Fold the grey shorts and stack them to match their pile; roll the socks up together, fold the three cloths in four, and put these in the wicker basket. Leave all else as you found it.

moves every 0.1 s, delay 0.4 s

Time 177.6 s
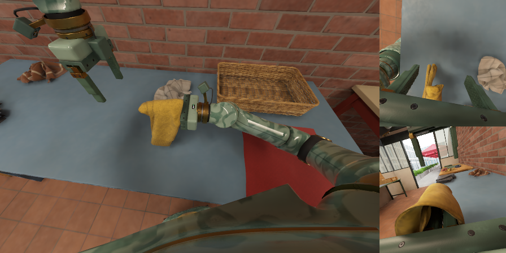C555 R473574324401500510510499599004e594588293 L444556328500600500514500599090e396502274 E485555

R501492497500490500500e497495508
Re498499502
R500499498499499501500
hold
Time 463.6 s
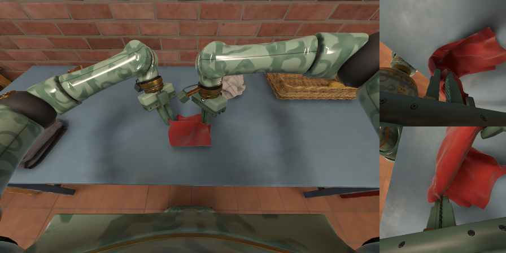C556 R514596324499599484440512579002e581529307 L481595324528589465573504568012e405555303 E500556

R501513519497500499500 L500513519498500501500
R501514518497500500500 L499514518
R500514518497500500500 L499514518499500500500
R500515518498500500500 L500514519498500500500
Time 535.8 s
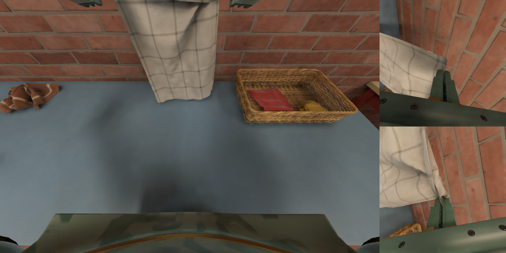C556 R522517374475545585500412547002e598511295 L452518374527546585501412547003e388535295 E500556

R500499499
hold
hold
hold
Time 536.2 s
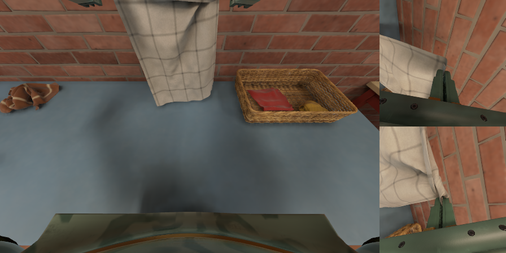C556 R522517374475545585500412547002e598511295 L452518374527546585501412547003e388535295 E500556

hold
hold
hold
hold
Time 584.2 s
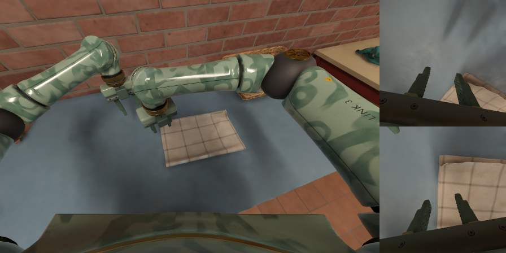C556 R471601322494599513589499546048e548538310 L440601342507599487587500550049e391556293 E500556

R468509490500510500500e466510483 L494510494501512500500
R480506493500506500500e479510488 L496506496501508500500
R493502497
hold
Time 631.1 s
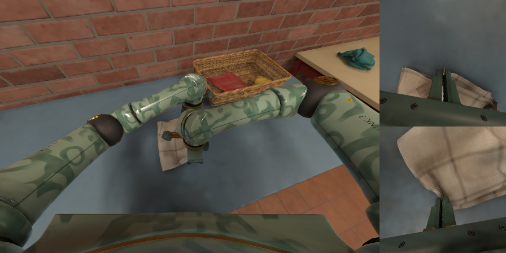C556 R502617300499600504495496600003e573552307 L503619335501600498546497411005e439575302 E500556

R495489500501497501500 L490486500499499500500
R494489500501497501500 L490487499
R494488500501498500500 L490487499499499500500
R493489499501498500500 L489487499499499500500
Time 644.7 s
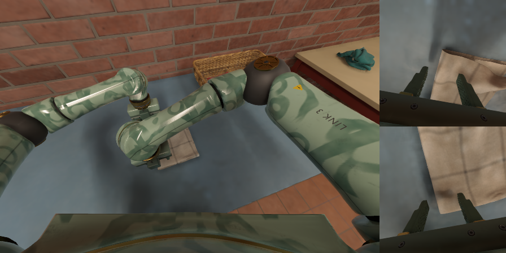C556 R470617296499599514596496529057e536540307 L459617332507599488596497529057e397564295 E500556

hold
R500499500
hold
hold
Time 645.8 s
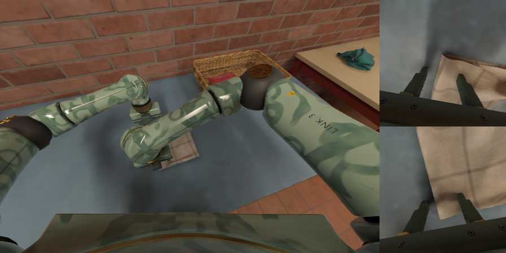C556 R470621296499599514596497529057e536543307 L459622333507599488596496529057e398566294 E500556

L500501499
hold
hold
L500501500
L500502500
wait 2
R501500500500500500492 L502502500500500500493
R502499500500500500485 L503502500500500500486
R503499501 L503501500
R503500501500500500493 L502502500499500501492
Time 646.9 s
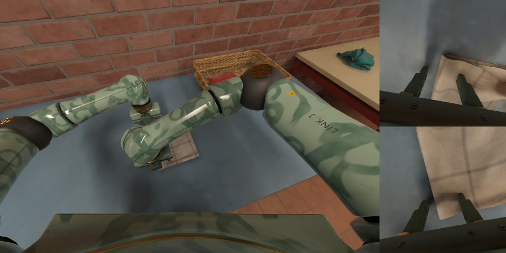C556 R470622296499599514596497529057e536544307 L459622333508599488596496529057e398567294 E500556

R503500501 L503502500
R503499501500500500490 L503502500500500501490
R503499501500500500490 L503502501500500500490
R503500501500500500494 L503502500500500500492
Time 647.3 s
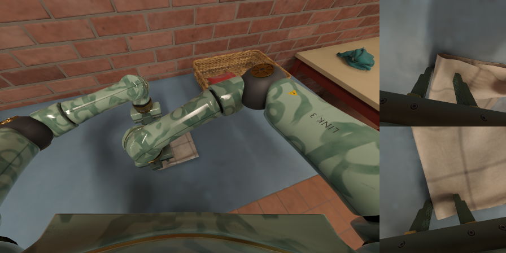C556 R471621297499599514596497529036e536543307 L460622333508599488596496529036e398567294 E500556

R503500501 L503502500
R503500501500500500492 L503502500500500501492
R503499501 L504502501
R503499500500500500493 L504502501499500500493
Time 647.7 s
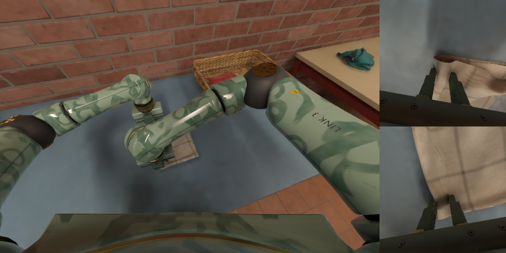C556 R472621297499599514596497529020e538543308 L461622333508599488596496529020e399567295 E500556

R503499500500500500493 L503502500499500500493
R503500501500500500494 L503502500500500500500
R503500501500500500494 L504502500
R503500501500500500494 L504502500
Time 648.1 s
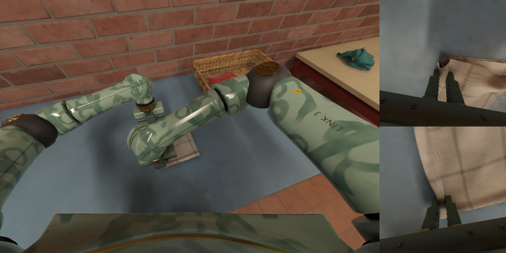C556 R473621297499599514596497529012e539543308 L462622334507599488596496529008e400567296 E500556

hold
L501502500
hold
hold
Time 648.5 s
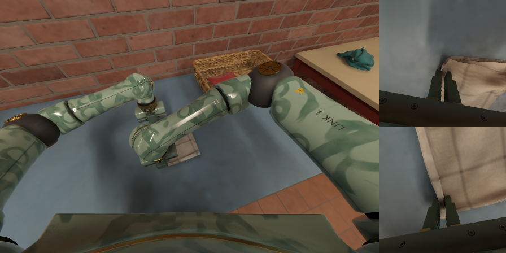C556 R474621298499599514596497529011e540543308 L463622334507599488596496529007e401567296 E500556

R501493500 L501495500
R502486501 L502487500
R503483501 L503482500
R503483500 L503481500500500500495
R504482501 L504481501
R505482502e507490502 L506481502
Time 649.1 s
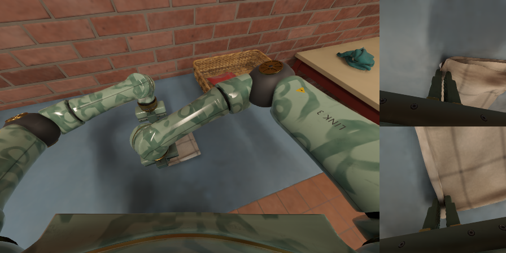C556 R475620298499599515596497529011e541542308 L464621334507599488596496529005e402566297 E500556

R507482503 L508481503
R508481503 L509481503
R509481504 L509481504
R510481504 L510481504
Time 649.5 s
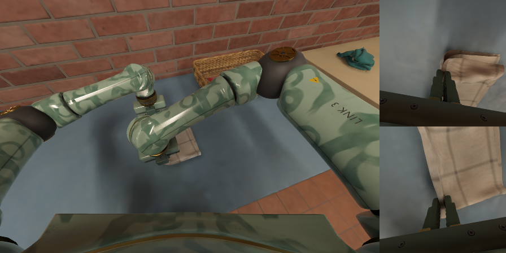C556 R476613298499599515596497529011e543536309 L465613334507599488596496529004e402562299 E500556

R510481504 L510480504
R510481504 L510480504
R511481505500499500500 L509481504500498500500
R511481505500497499500 L508481504500497500500
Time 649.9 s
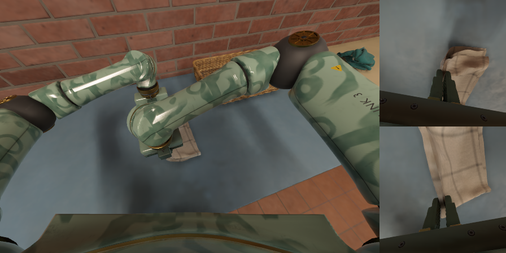C556 R480603300499599514596497529011e548529310 L469604336507599488596496529004e405555303 E500556

R511481505500497499500 L508481505500497500500
R512480506500497500500 L509480505500497500500
R513480507500496500500 L509480505500496500500
R513480508500496500500e517492498 L509480506500496500500
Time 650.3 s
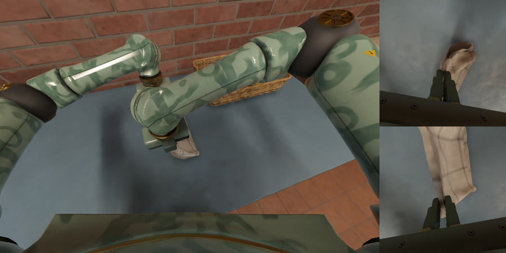C556 R484596302499599514596497529011e553524310 L473597337508599488595496530004e408551305 E500556

R513481508500497500500e518494498 L508480506500497500500
R513482507500497500500e517492497 L508481505500497500500
R509489504e510495498 L505488503
hold
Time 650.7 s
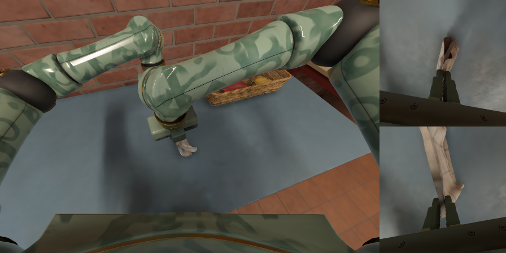C556 R489588304498599514594497535011e560519309 L476588340508599488594497535004e411544308 E500556

hold
R499499500
hold
hold
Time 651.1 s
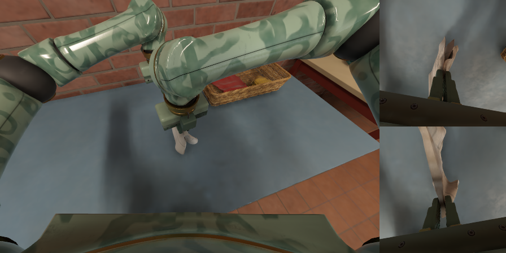C556 R494581307498599514592497538011e566516308 L480581342508599488592497538004e415539309 E500556

hold
hold
hold
hold
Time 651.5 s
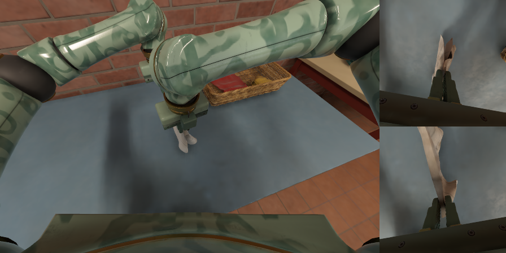C556 R494580307498599514592496538011e566516308 L480581342509599488592497538004e415539309 E500556

hold
hold
hold
hold
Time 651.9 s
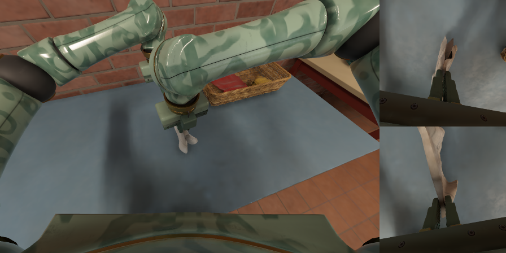C556 R494581307498599514592497538011e566516308 L480581342509599488592497538004e415539309 E500556

hold
hold
hold
hold
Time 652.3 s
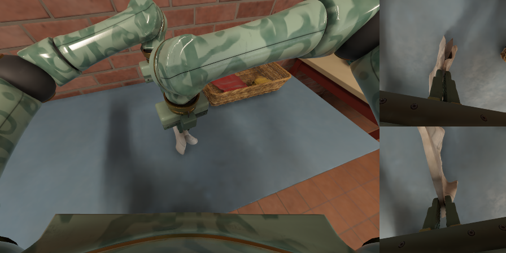C556 R494581307498599514592497538011e566516308 L480581342509599488592497538004e415539309 E500556

hold
hold
hold
hold
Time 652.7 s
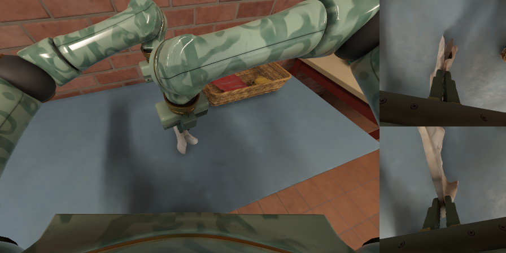C556 R494581307498599514592497538011e566516308 L480581342509599488592497538004e415539309 E500556

R509491507501493498500 L500490502502492498500
R517482515502485497500 L499481504503485497500
R520478517503482497500 L499477505503483497500
R519479517503483496500 L500479504503483497500
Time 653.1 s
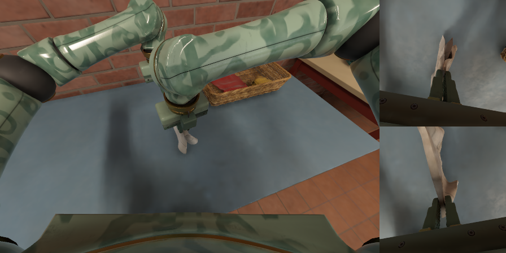C556 R494581307498599514592497538011e566516308 L480581342509599488592497538004e415539309 E500556

R518480517503483496500 L500480504503483496500
R516481518503483496500 L500481503503482496500
R515483518503483496500 L500482502502483496500
R514483518504483497500 L500483502503483496500
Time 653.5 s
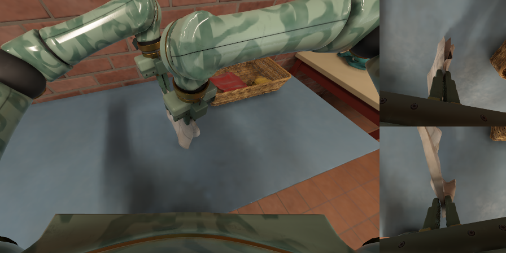C556 R500574312498599517584493554011e573515307 L479575344514599494584492553004e412535308 E500556

R513483518505483497500 L500483502505483497500
R511484518507484497500e511506498 L500484501506483498500
R510485519508484498500 L501485501507483498500
R509486519507483498500 L501485500507483498500
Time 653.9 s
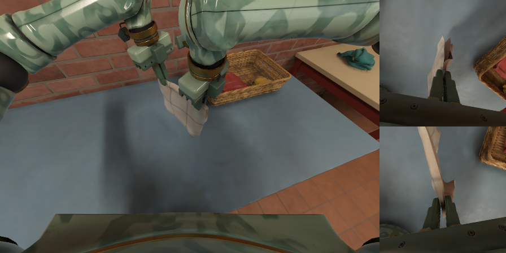C556 R507566320499598521567485573011e580514305 L479567345520598502567485573004e408531307 E500556

R509486520507483498500 L500486500507483498500
R508486520508484498500 L500486499507484498500
R507487520508484498500 L500486498508484498500
R506488519508483497500 L501487498508483498500
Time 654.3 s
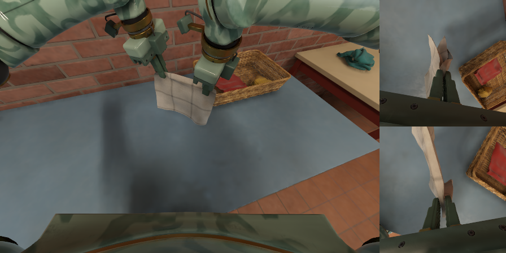C556 R513560328497596529546476585011e585517304 L479560346522596516545476586004e405526305 E500556

R505488520507483497500 L501488497507483498500e501489498
R503489519507485498500 L501490496506484498500
R501494511505491499500 L500494498504490499500
L500497499
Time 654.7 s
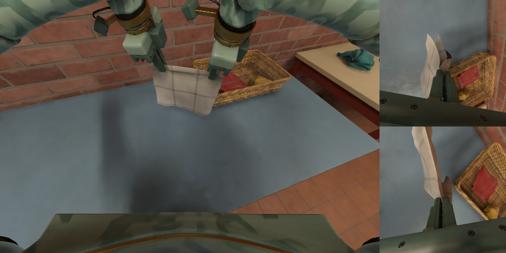C556 R516554337492592538523465591003e590521303 L480554346519593532522464591004e403521303 E500556

R500499499
R500499499500500500500
hold
hold
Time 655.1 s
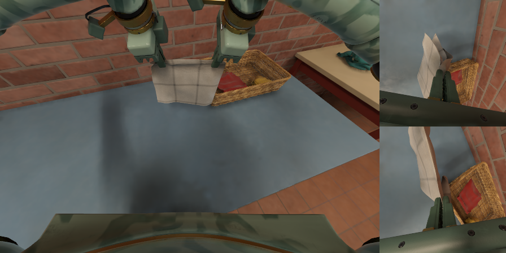C556 R518550344486589544502456590003e591525303 L480550345514589543502456590004e404516302 E500556

hold
hold
hold
B501497501
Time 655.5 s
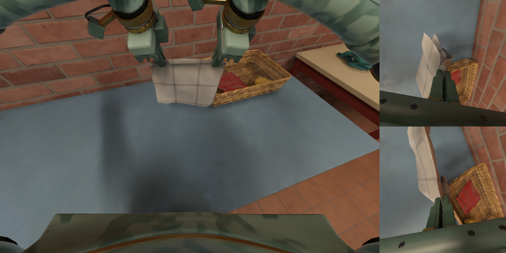C556 R518550344486589544502456590003e591525303 L480550345514589543502456590004e404516302 E500556

B502490504
B504481507
R503500500 B507472511
B509464514
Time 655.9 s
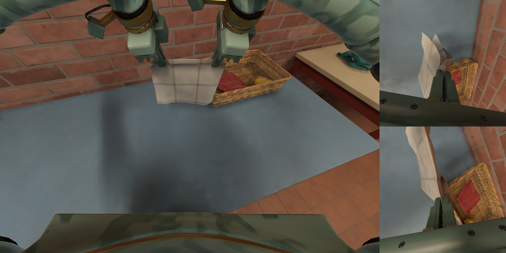C556 R518550344486589544502456590003e591525303 L480550345514589543502456590004e404516302 E500556

B511457517
B513451519
B514446522
B515441523
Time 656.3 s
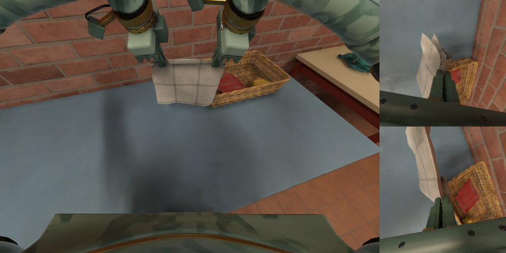C556 R518550344486589544502456590003e593525304 L480550345514589543502456590004e406516303 E500556

B516437524
B517434526
B518433527
B518432527
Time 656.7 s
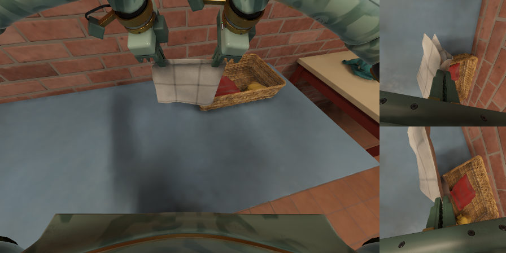C556 R518550344486589544502456590003e592525303 L480550345514589543502456590004e404516302 E500556

B517434526
B517435525
B516437525
B515441523
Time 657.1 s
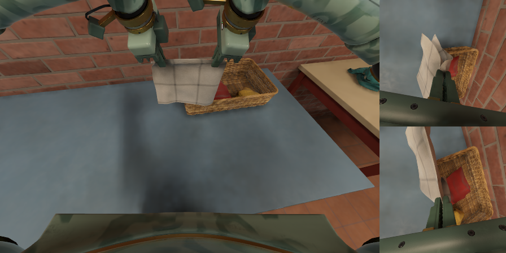C556 R518550344486589544502456590003e594525305 L480550345514589543502456590004e407516302 E500556

B514447521
B512453518
B510459516
B508467513
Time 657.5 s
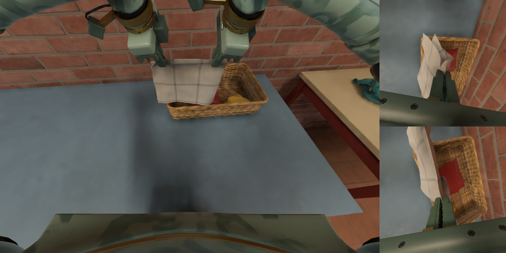C556 R518550344486589544502456590003e594525304 L480550345514589543502456590004e406516302 E500556

B506475510
B504483507
B502492503
hold
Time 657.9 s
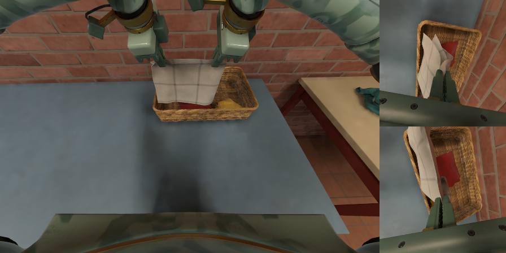C556 R518550344486589544502456590003e591525303 L480550345514589543502456590004e404516302 E500556

hold
hold
hold
hold
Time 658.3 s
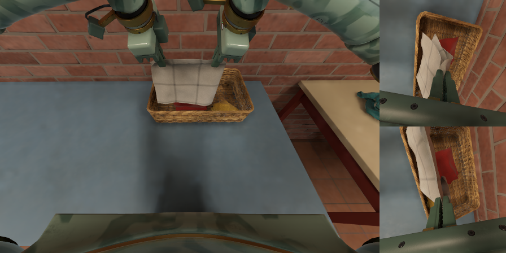C556 R518550344486589544502456590003e591525303 L480550345514589543502456590004e403516302 E500556

hold
hold
hold
hold
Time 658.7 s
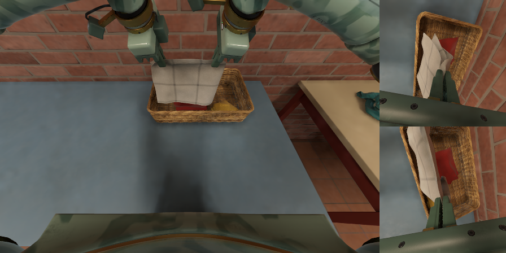C556 R518550344486589544502456590003e591525303 L480550345514589543502456590004e404516302 E500556

hold
hold
hold
hold
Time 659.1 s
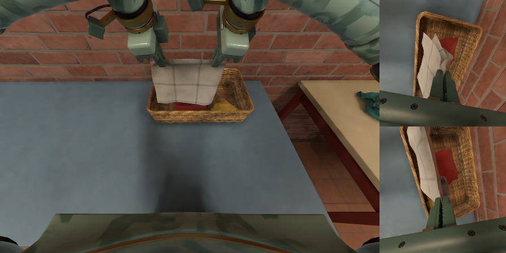C556 R518550344486589544502456590003e591525303 L480550345514589543502456590004e404516302 E500556

hold
hold
hold
hold
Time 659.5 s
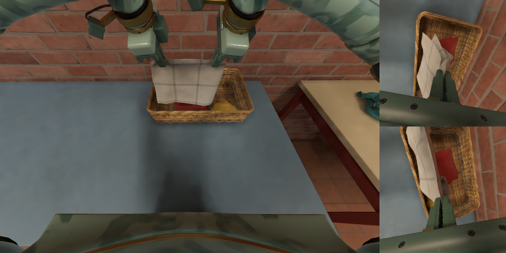C556 R518550344486589544502456590003e591525303 L480550345514589543502456590004e404516302 E500556

R499499512503500500500 L499499512503500500500
R498500525506500500500 L499499524506500500500
R498501530507499500500 L498500529508499500500
R498500529508499500500 L498501529508499500500
R498500528508500500500 L499500528508500500500
R498501528508500501500 L499501528508500500500
R498502529508499501500 L499502528508499500500
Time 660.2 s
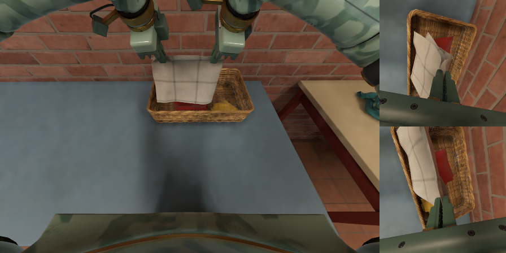C556 R517550351486586548502451587003e590527304 L480550352514587548502452587004e405518303 E500556

R498502528508499500500 L499502527508499500500
R498502528509500500500 L499502527509500500500
R498503528509500501500 L499502527509500500500
R498506527509500501500 L498505527509500500500
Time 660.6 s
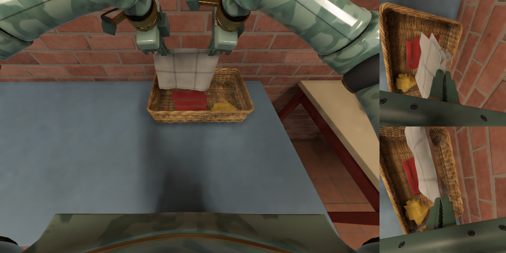C556 R517551364486581557501442582003e587532305 L479551364513581557501442582004e407522305 E500556

R499508528509500500500 L498508528509500500500
R498512528509500500500 L499513528509500500500
R497516528510500501500 L499516527510500500500
R498519527510499501500 L499519527510500500500
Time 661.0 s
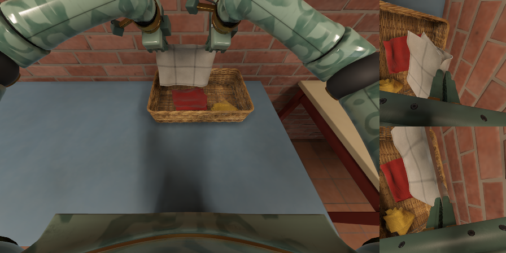C556 R516552376485574566501433575003e584538307 L479552376513574566501433574004e409527307 E500556

R498521526510499500500 L499521526510500500500
R498521524509500500500 L499522524509500500500
R499522522509500501500 L499522522509500500500
R500523520506500501500 L499523520
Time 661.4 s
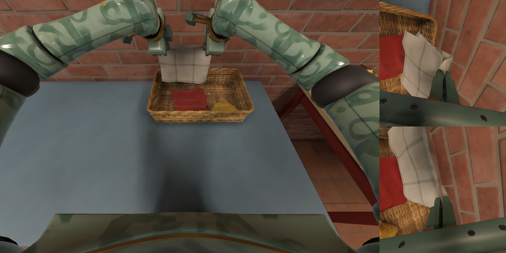C556 R516559389485564575501424565003e580544307 L478558389513565575501424565004e411534308 E500556

R499525518 L500525517
R499524514 L500525514
R500524509 L500524509
R500522500497500500500 L501522500497500499500
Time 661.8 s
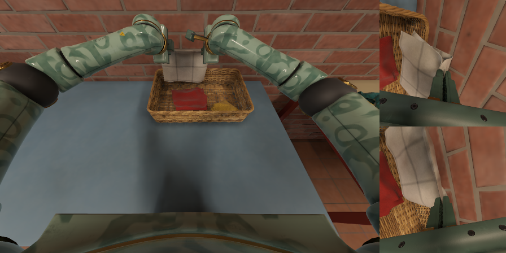C556 R516570400485555582501417555003e577553307 L478570400512555583501417555004e415544309 E500556

R500520492492500500500 L501520492493500499500
R500518485490500500500 L500518485490500500500
R500517481490500499500 L500517480489500500500e495498499
R500516479490500499500 L500516478490500500500
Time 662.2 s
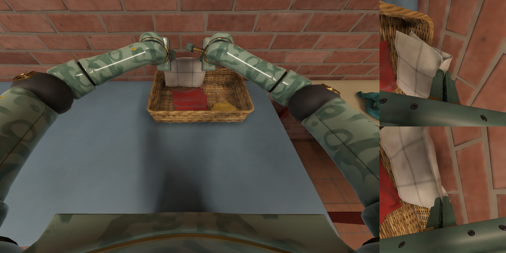C556 R516579405485555582501417556003e573555306 L478579405512555582501417556004e418548309 E500556

R500517478490500500500 L500516478490500500500
R501517478488500500500 L501517479488500500500
R500517478487500499500 L501518479486500499500
R500517479486500499500 L501518478486500499500
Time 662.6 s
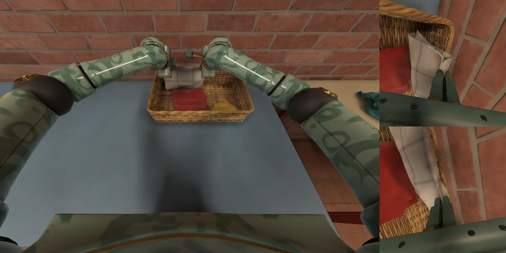C556 R515587398485566574501426567003e574557306 L478587398513566574501425567004e418549309 E500556

R500517478486500500500 L500517478486500500500
R500517478486500500500 L500517478486500500500
R500517478486500499500 L501517478486500499500
R500518478485499499500 L500518477485500499500
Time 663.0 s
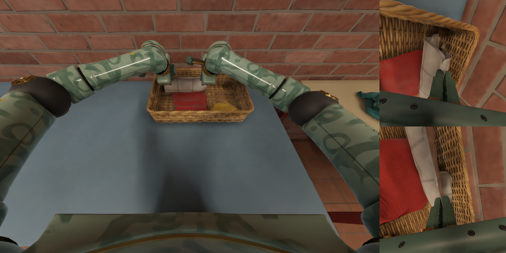C556 R515595389486578561501439579003e575559305 L478595389513578561500439579004e416550308 E500556

R500518477484500500500 L500518477483501500500
R500518477483500500500 L501517477483501500500
R501517477483500499500 L501516477484500500500
R501515478485500499500 L500515478485500500500
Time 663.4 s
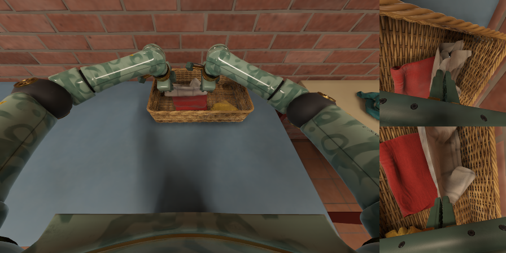C556 R515604378486590540500459591003e574560305 L478604379513590541500459591004e416551308 E500556

R500512481487500500500 L500513481486500499500
R500507488492500500500 L500507488491500499500
L500502496497500500500
R500499499499500500500
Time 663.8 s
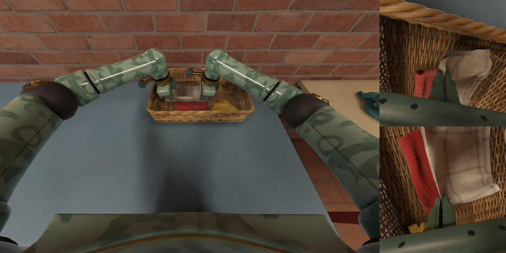C556 R515611370486597520500480598003e572561305 L478611370513597520500479598004e418553308 E500556

hold
hold
hold
R500501498 L500501498
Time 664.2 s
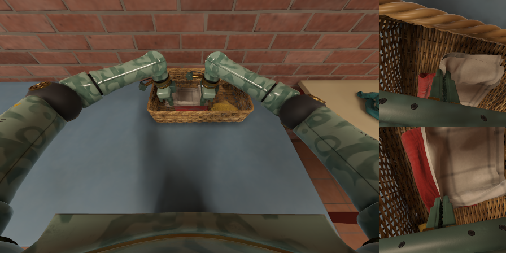C556 R515614366486598511500489599004e571562305 L478614366514598510501490599004e420554308 E500556

R500503498 L500503497
R500503498
hold
hold
hold
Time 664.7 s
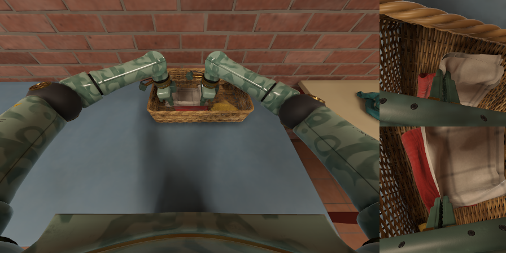C556 R515614366485598510500490599004e570562305 L478614366514598510500489599004e420554308 E500556

hold
R500500500500500500509 L500500499500500500510
L500500499500500500509
R500499499
hold
